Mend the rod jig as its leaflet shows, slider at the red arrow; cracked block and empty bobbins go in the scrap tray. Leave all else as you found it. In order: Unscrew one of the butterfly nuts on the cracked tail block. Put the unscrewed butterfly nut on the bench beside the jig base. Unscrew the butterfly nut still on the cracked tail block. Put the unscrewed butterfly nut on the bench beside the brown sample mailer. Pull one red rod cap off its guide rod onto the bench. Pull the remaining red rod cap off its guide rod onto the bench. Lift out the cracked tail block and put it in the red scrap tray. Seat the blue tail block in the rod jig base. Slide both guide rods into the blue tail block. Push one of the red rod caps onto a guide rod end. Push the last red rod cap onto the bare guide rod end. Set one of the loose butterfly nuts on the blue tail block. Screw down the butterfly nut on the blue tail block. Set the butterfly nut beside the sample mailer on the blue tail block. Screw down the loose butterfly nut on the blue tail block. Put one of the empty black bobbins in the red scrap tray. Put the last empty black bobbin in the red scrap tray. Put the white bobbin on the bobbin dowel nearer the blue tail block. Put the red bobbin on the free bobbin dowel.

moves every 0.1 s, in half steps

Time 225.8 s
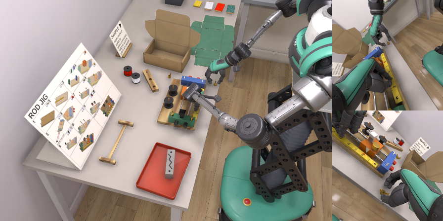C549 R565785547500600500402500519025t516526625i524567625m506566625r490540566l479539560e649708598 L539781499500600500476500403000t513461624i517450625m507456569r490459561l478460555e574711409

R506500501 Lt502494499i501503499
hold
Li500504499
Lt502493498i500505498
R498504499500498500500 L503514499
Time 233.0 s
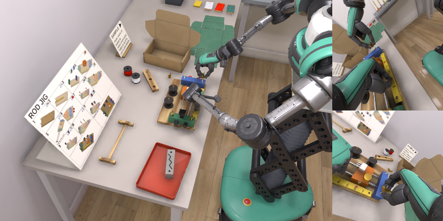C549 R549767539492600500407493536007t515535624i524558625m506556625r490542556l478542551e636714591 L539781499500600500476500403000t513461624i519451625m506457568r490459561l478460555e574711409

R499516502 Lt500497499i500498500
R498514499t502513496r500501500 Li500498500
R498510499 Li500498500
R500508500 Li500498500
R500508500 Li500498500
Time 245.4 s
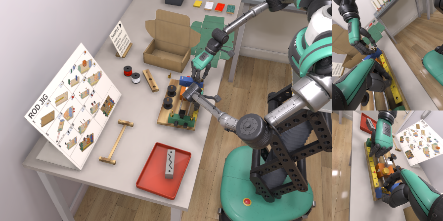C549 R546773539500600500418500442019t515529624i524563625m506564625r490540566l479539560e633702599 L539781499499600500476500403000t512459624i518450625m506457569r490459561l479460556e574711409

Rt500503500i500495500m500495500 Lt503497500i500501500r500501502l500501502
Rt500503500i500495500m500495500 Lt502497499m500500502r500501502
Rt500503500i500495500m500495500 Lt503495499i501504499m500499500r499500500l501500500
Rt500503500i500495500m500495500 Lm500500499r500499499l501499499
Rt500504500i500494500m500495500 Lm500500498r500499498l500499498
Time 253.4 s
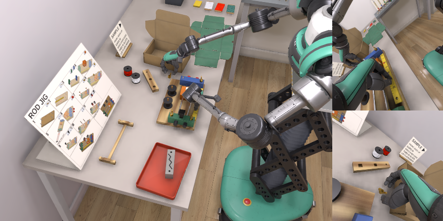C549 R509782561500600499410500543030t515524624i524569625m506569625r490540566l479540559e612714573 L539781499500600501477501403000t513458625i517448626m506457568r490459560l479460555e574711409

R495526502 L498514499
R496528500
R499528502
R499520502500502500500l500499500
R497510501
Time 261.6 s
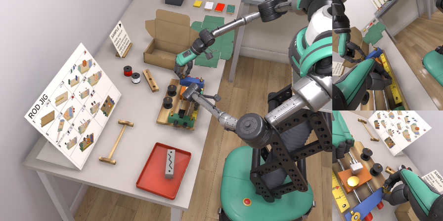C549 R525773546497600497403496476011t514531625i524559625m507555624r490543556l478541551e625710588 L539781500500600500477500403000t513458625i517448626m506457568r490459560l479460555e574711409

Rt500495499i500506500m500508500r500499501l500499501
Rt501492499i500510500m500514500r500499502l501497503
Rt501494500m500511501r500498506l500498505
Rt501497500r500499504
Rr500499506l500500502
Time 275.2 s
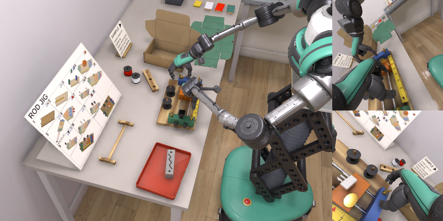C549 R522772544499600499400499507057t515511624i524583626m506583626r490541566l479539559e621713583 L535770501503600501494501400037t515489625i515417625m506457574r490460566l479461560e573708406

R491468490500486500500 L474466504500464491500
R486480483500474500500 L474466504501464492500
R482492477500468500500 L472470505501464494500
R481500474500466500500 L469474506501464494500
R481502474500464500500 L464486506501466494500
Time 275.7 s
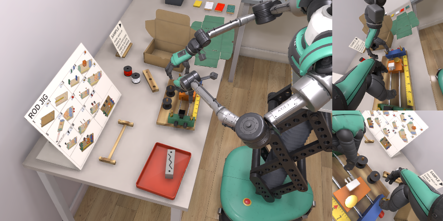C549 R519768539499600500401499487057t515511624i524583626m506583626r490541566l479539559e617710583 L528763502509599503525501403037t515489625i515417625m506457574r490460566l479461560e572706406

R483500475500464500500 L460496506501466492500e491494511
R483500475500466500500 L458500506503464493500
R481500474500466500500 L458500506502464495500
R483502475500464500500 L458504506504464495500
R483500475500464500500 L460508506504464495500
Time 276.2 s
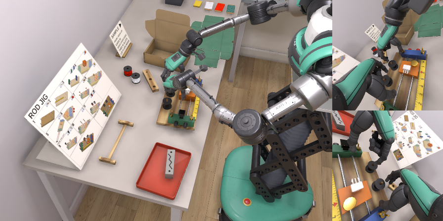C549 R513768532500600500412500452057t515511624i524583626m506583626r490541566l479539559e610708579 L516762504515598511558500418037t515489625i515417625m506457574r490460566l479461560e570706409

R482500477500466500500 L463516504504464495500
R484500478500470500500 L467522505504464495500
R488500482500476500500 L468524503506466496500
R492500488500482500500 L470522504505468498500
L477518503503474497500
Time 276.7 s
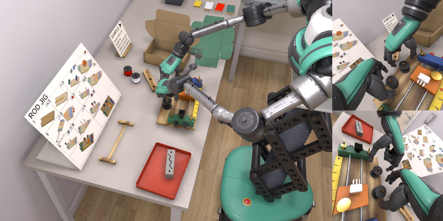C549 R509769527500600500427500432057t515511624i524583626m506583626r490541566l479539559e603706572 L507767506515597520581500441037t515489625i515417625m506457574r490460566l479461560e571709414

L485512504503482499500
R500500500500500500500 L493506501
L498502499500498500500
hold
hold
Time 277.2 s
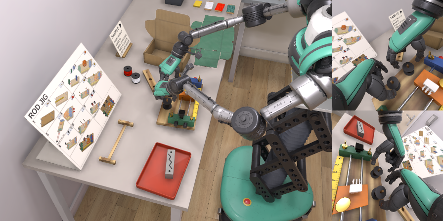C549 R509769526500600500428500431057t515511624i524583626m506583626r490541566l479539559e603706571 L505769506514596523585500448037t515489625i515417625m506457574r490460566l479461560e571710416

hold
hold
R502498501
R504498502
hold
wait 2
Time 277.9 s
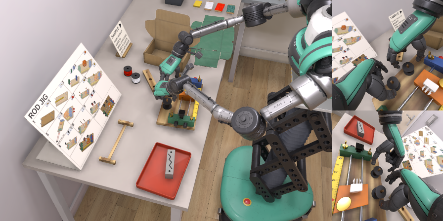C549 R509769527500600500428500431057t515511624i524583626m506583626r490541566l479539559e603706572 L505769506514596522585500448037t515489625i515417625m506457574r490460566l479461560e571710416

R499514497e496498494 L503514499
R497532497e493502486 L505530502
R498544499 L505542502
R500550500 L502546501
R500542500 L498540499
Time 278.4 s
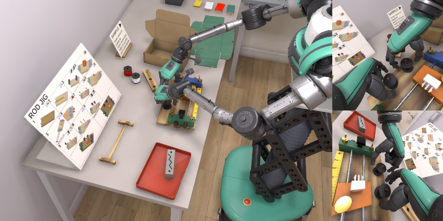C549 R509777526500600500428500431057t515511624i524583626m506583626r490541566l479539559e602708568 L505777506514596522585500448037t515489625i515417625m506457574r490460566l479461560e573713418

R502530501 L500528500
R502514501 L501514498
hold
hold
hold
Rt500503500i500498500m500497500 Lt500498500i500503500
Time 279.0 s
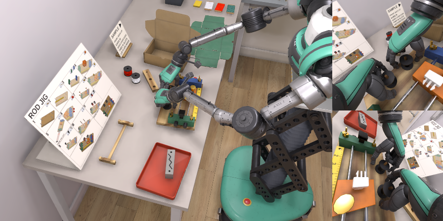C549 R509781526500600500428500431057t515511624i524583626m506583626r490541566l479539559e602709566 L505781506514596522585500448037t515489625i515418625m506457574r490460566l479461560e573714420

Rt500509500i500492500m500491500 Lt500492500i500508500
Rt500512500i500488500m500488500 Lt500488500i500512500
Rt500511500i500488500m500487500 Lt500489500i500512500
Rt500510500i500487500m500487500 Lt500490500i501512500
Rt500510500i500487500m500487500 Lt500490500i501512500
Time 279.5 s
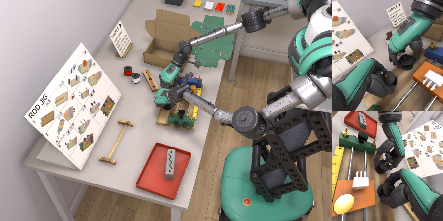C549 R509781526500600500428500431025t515526625i524566626m506565626r490541566l479539559e602709566 L505781506514596522585500448015t515475625i515434626m506457574r490460566l479461560e573714420

Rt500510500i500493500m500494500 Lt500489500i500506500
Rt500502499i500498499m500499499 Lt500499499i500502499
Rt501505498i499496498m500499498r500500499l500500499 Lt501495498i501508497m500500498r500499498l500499498
Rt502509497i498493498m500496498r500500497l500500497 Lt501490497i502513496m500500497r500500497l501500497
Rt502511497i498492498m500495498l501500497 Lt501489497m500500497l501499497
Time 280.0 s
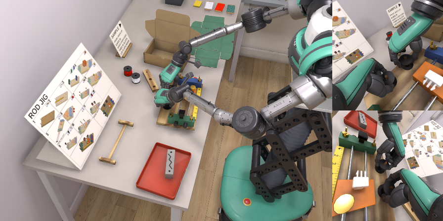C549 R509781526500600500428500431017t515530624i524563626m506560625r490541564l478539558e602709566 L505781506514596522585500448010t515472624i516437625m506456572r490460564l479461557e573714420

R498494499r500500497 L502496501t501489497i502512497m500500497r500500497l501499497
R498488499t501510498i499492498m500495499r500500497l501501498 L502490501m500500497r500500497
R500482500m499495498l501500498 L500482500m500500497l500500498
R502476501r500500497l500500498 L500476500m500500497r500499497l500500498
R500470500r500500497l500500498 L501470498
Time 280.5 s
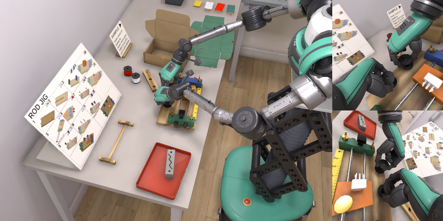C549 R509777526500600500428500431016t515530624i524562626m506559625r491540560l479540554e603709567 L505777506514596522585500448009t515471623i516437625m507456567r490459560l479460554e573713419

R500464500 L500464500m500500497r500499497l500499498e493486486
R500462500r500501497l500501498 L500462500e490484487
R500462500 L500462500m500500497r500499498l500499498
R500470500 L502468501
R500476500r499501499l500501499 L502476501
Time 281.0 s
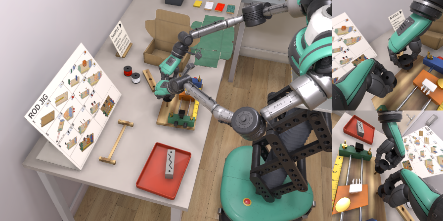C549 R509768526500600500428500431016t515530624i524562626m506559625r491541557l479541552e603706571 L505768506514596522585500448009t515471623i516438625m507456564r490458557l478459551e571710416

Lm500499499r500499499
L498496499
R500500500
hold
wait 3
R501498498
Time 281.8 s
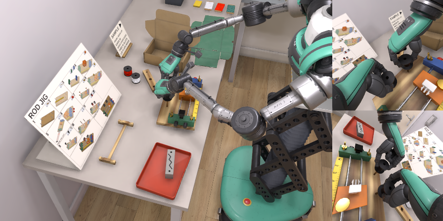C549 R509767526500600500428500431016t515530624i524562626m506559625r490542557l478541551e603705572 L505767506514596522585500448010t515471623i516438625m507455563r490458556l478459551e571709415

hold
hold
hold
R501494492500508500500 L492486508497496503500
R501486483500516500500 L481472518492490503500
R503476473500524500500 L469454530487486505500
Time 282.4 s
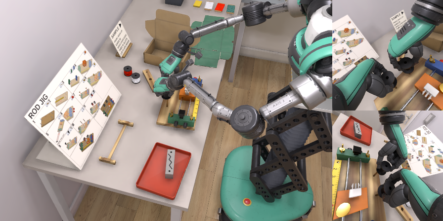C549 R509766524500600500424500435016t515530624i524562626m506559625r490542557l478541551e603705572 L503764508512597520587500451010t515471623i516438625m507455563r490458556l478459551e570708418

R502468466501532503500 L460444537484482506500
R503466462501536503500 L454434541483478508500
R503466458499538502500 L453432547483478508500t505490498
R505468454499536502500e490498487 L454430550483480508500
R506470452500532500500 L461436549484482506500t504491498
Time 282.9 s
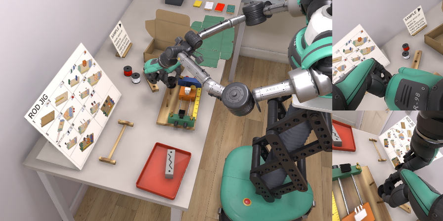C549 R510758515499600499407498464016t514530624i524562626m505559625r490542557l478541551e603705573 L490748517503600507595499468001t513466622i517445623m507455563r490457556l478459551e563699437

R500472465502524501500 L471454535487484505500t502494499i500506498
R501482478502518501500 L479468519491488505500
L490482509t499496499i500504499
R502496496503502499500 Lt500495499i501505499
L500500500499500502500
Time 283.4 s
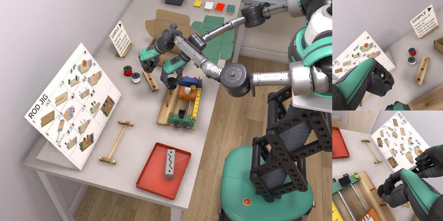C549 R510754510498600500403498477016t514530624i524562626m506559625r490542557l478541551e601705569 L486741522501600501597500476000t515465622i516445623m507455563r490457556l478459551e562692448

Li501506498
R500500500 Lt500494499
Li501506498 B500501501
B502506509
B507515524
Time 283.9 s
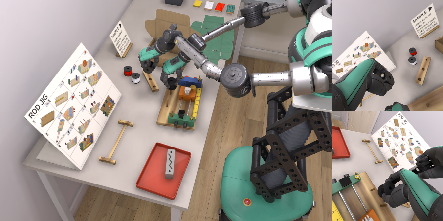C549 R510753508498600500403498476016t514530624i524562626m506559625r490542557l478541551e600705568 L485741521500600500597500477000t514466623i517445624m507455563r490457556l478459551e562692447

R498500495500500500500 Lt500493498i501507498 B511526540
B514536553
B516542562
Rt501509498i499492497r500501499 B517545567
B516545568
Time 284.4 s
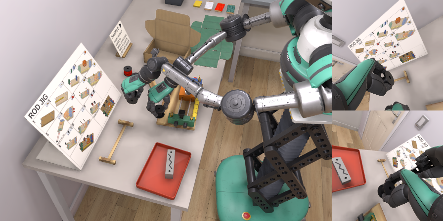C549 R495754462498600500410499457016t514530624i524562625m506559625r490542556l478541551e573705540 L469741469500600500600500497000t514465623i517445624m507455563r490457556l478459551e560692413

B515542563
B513535553
B510526540
B506516525
B503506510
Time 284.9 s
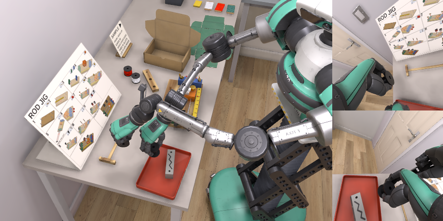C549 R492754420498600500419499442016t514530624i524561625m506559625r490543556l478542551e554705510 L465741422500600501599500515000t514465623i517445624m507455563r490457556l478459551e564692384

hold
hold
hold
hold
hold
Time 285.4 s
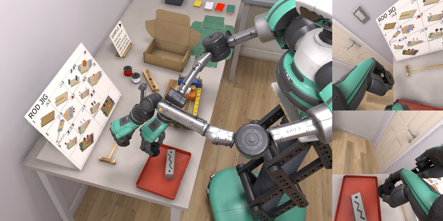C549 R492753421498600500419498442016t514530624i524561625m506559625r490543556l478542551e554705510 L465741424500600500599500515000t514465623i517445624m507455563r490457556l478459551e564692384

hold
hold
hold
R505508493500508500500
R509522484499516502500
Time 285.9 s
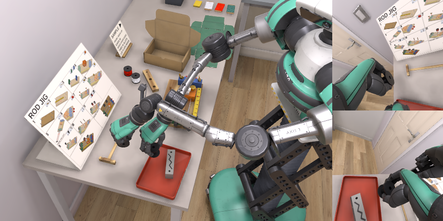C549 R493754420498600500418498444016t514530624i524561625m506559625r490543556l478542551e554706509 L465741423500600500599500515000t514465623i517445624m507455563r490457556l478459551e564692384

R514536473499524502500
R517544466499532502500
R521548463501536503500 Lt500492498i501508498
R521550463501538503500
R521550463501536503500
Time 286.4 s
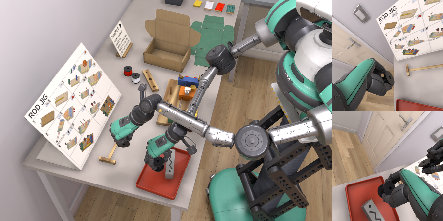C549 R497766411497600500405497470016t514530624i524561625m506559625r490543556l478542551e559712497 L465741423500600500599500515000t513465623i517445625m507455563r490457556l478459551e564692384

R519546467501534503500 Lt500491498i501509497
R514536473499526502500
R510522482499518502500 Lt500490497i501510496
R506510492 Li502511496
hold
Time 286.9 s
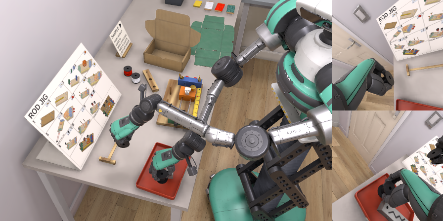C549 R500775405496600500401496490016t514530624i524561625m506559625r490543556l478542551e563714485 L465741423500600500599500515000t513465623i516445624m507455563r490457556l478459551e564692384

hold
R500500500
hold
R500502500
R502512501
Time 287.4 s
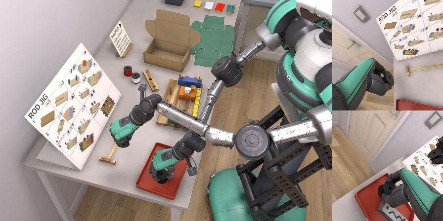C549 R500775405496600500401496490016t514530624i524561625m506559625r490543556l478542551e563714485 L465741423500600500599500515000t513465623i517446624m507455563r490457556l478459551e564692384

R504526502t502509498i498492498m501495497e497496497
R504538502e493490495
R501542503e496490489
R500534500e499494488
R500522500e498496490
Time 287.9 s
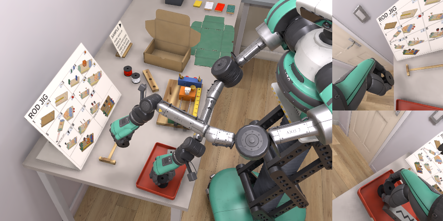C549 R500784405496600501401496490016t515530624i524562625m507559624r490543556l478542551e562713482 L465741423500600500599500515000t513465623i517446624m507455563r490457556l478459551e564692384

R499516502e498496495
R499510502e498494495
R500506500e499496497
R502506501500502500500
hold
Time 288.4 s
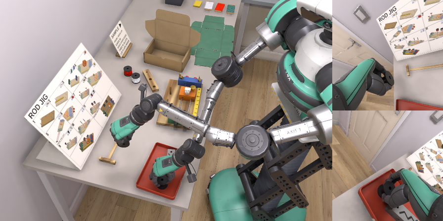C549 R500786405496600500401496491016t515530623i524562625m507559624r490543556l478542551e562712481 L465741423500600500599500515000t513465623i517446624m507455563r490457556l478459551e564692384

hold
R500500500
hold
hold
hold
R500500500
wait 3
Rt501508498m499496498
Rt501504499i499496499m500498499
Rt500499500i500501500m501500500
Rm500501500
Rt500499500i500502500m500502500 Lt501489497
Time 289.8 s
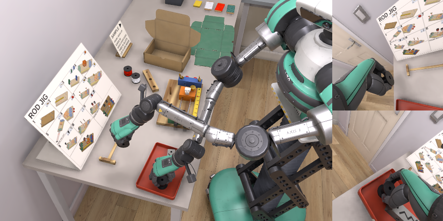C549 R500786405496600500401496491019t515528623i524563625m507560624r490543556l478542551e562712481 L465741423500600500599500515000t513465623i517446624m507455563r490457556l478459551e564692384

Rt500498500i500502500m500502500
Rt500497500i500503500m500504500
Rt500489501i500511500m500512501r500498503l500499503
Rt500485501i500515500m500517501r500498506
Rt500486501i500515500m500516501r500498506l501497504
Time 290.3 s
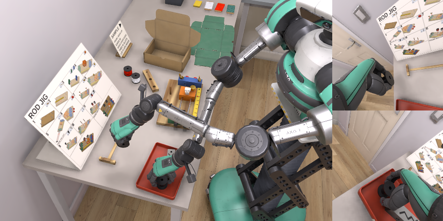C549 R500786405496600500400496491046t515516624i524577626m507575625r490541560l478540554e562712481 L465741423500600500599500515000t513465623i517446625m507455563r490457556l478459551e564692384

Rt500493500m499510500r500500502l501499504
Rr500500502l500499504 Lt501490497i501510496
Rr500500502
Rr500499503l500500502
Rr500500502l501500502
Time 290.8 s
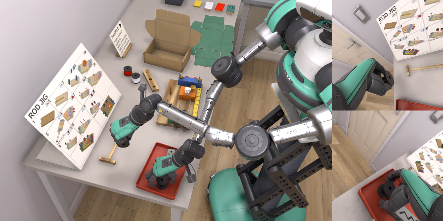C549 R500786405496600500400496491056t515511624i524583626m506582625r490540564l478539559e562712481 L465741423500600500599500515000t513465623i516446624m507455563r490457556l478459551e564692384

R502488501r500500502 L506506501502496501500
R502474501 L514516502504490502500
R499452506500496500500e476484529 L525530502505482502500
R502432516500492500500e468476549 L536540503508474506500
R506434540501488498500 L543550506510468507500
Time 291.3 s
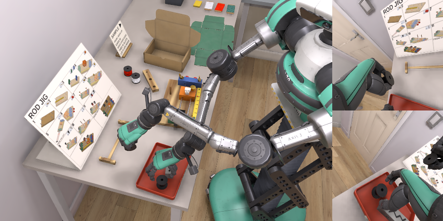C549 R501775408495600500401495487057t515511624i524583626m506582625r490540566l479539560e558709488 L471748424496600506595502530000t513465623i516446624m507455563r490457556l478459551e567698380

R511458570500484496500 L547552507511466505500
R513482591500482496500 L546554509511466505500
R513494600499482497500 L546552509510466507500
R516500599501482498500e506486610 L544552509510466507500
R513500571501488498500 L537542505509474504500
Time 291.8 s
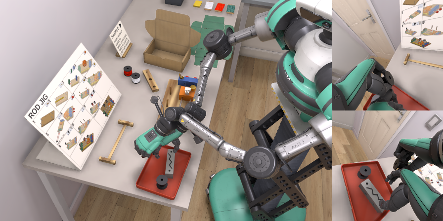C549 R505771432497600500404497471056t515511624i524583626m506582625r490540566l479539560e556707517 L483762426487598513581503559000t513465623i516445624m507455563r490457556l478459551e575709378

R504500530 L519522502505486502500
hold
hold
Rm501501500
hold
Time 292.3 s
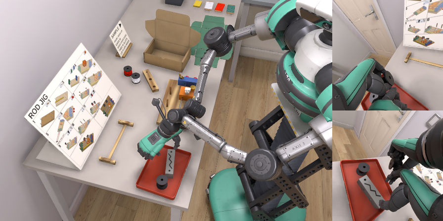C549 R505771433498600500404498471056t515511624i524583626m506582625r490540566l479539560e557706521 L484764426486598514579502562000t513465623i516445624m507455563r490457556l478459551e576712378

hold
R511498514m500501500
R521498531m500502500
R531492555m500501500
R537484571 L503502499498500499500
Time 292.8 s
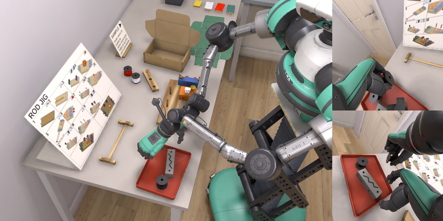C549 R510770442497600500404497471057t515511624i524583626m506584625r490540566l479539560e559705528 L484764426486598514579502562000t513465623i516445624m507455563r490457556l478459551e576712378

R539478580m500499500 L511512494493500495500
R537474584e532466582 L523526486488500493500
R535474581 L531544479484500491500
R531476573 L535558476482500490500e508508501
R525482557 L522554484485500494500
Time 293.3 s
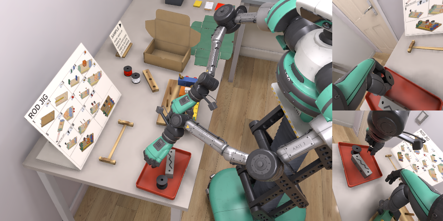C549 R519763463497600500404497471057t515511624i524583626m506583625r490540566l479539560e569697549 L491775421493600502579504561000t513465623i516446624m507455563r490457556l478459551e578713378

R515486540 L508540492
R508494521 L503524499
hold
hold
L500498500
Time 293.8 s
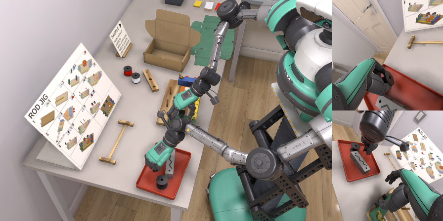C549 R521762466498600500404498471057t515511624i524583626m506583625r490540566l479539560e572695554 L491779421494600500579505561000t513465623i516446624m507455563r490457556l478459551e578714380

L500500500
L500514500
L500528500
L502530501
L502524501
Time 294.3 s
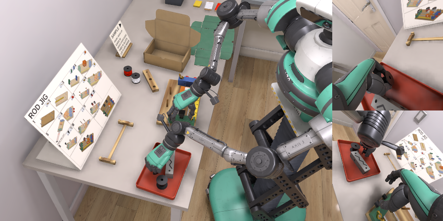C549 R521762467498600500404498471057t515511624i524583626m506583625r490540566l479539560e572695553 L491784421494600500579505561000t513465623i516446624m507455563r490457556l478459551e579715382

L500518500
L500514500
hold
L500502500
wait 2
L500502500
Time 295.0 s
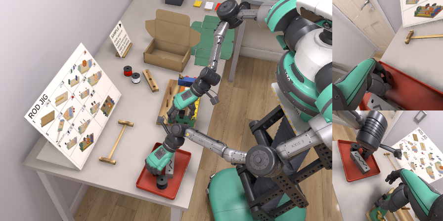C549 R521762466498600500404498471057t515511624i524583626m506583625r490540566l479539560e572695553 L491787421494600500579505561000t513465623i516446624m507455563r490457556l478459551e579716384

L500504500
hold
Lt500490497i502511496
hold
hold
Lt500495499i501506498
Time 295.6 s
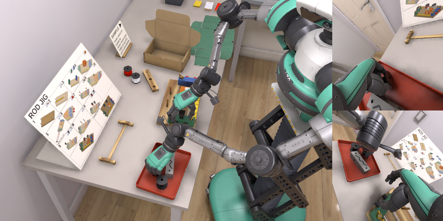C549 R521762466498600500404498471057t515511624i524583626m506583625r490540566l479539560e572695553 L491787421493600500579505561000t513465623i517446624m507455563r490457556l478459551e579716384

Lt501500500i499500500
Lt500501500i499499500
Lt500502500i500499500
Lt500503500i500499499
Lt500504500i500498499
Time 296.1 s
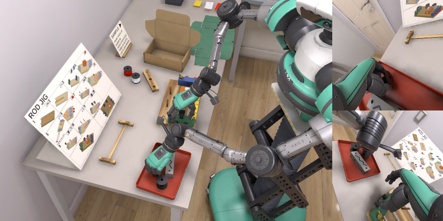C549 R521762466498600500404498471057t515511624i524583626m506583625r490540566l479539560e572695553 L491787421493600500579505561002t513466623i516443625m507455563r490457556l478459551e579716384

Lt501512501i499488500m500502503r500501502l500501501
Lt502520501i499480500m500502505r500502506l501502505
L502502501t502523501i499484501m500501507l500501504
Lt502521501m500500506l500501503
Lt501516500m500499506r500500502l500500502
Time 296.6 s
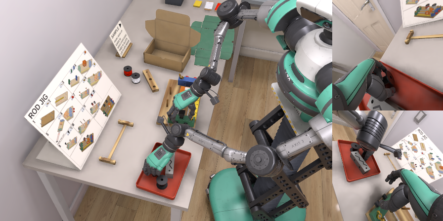C549 R521762466498600500404498471057t515511624i524583626m506583625r490540566l479539560e572695553 L491787421493600501579505561030t515486624i515424625m507457570r490459562l478460555e579716384

Lr500500502
R494500508 L502498501t500506500r500500502l501500502
R485500524500502500500 L502482501t500502500r500500502
R473498547500504500500 L500460500500500500500t500495501r500500502l500500502
R462498566501506498500 L498438499t499489501r500500502l500500502
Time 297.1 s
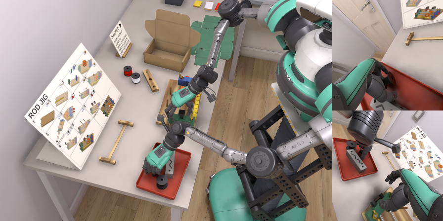C549 R518762472498600500404498472057t515511624i524583626m506583625r490540566l479539560e574693556 L491783421494600501579505561039t516493624i515423625m507456574r490459565l479461558e579715382

R455500578501508498500 L500428500t499490500e489482471
R450500585500508500500 L500428500t499493500
R449498587500508500500 L500440500t500497500
R450498585500510500500 L498456499
R450500585500510500500 L500474500
